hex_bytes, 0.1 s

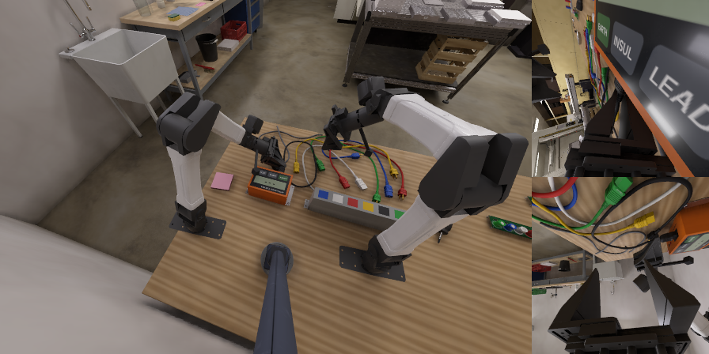R 233 484 479, -61 72 33, -42 6 -91, 75. L 71 589 440, 88 45 -13, -44 89 14, 10. Camera 632, 0 84 55, 100 0 0

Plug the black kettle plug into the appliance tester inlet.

8008008008008008000008018028077ED81F7F8FF9
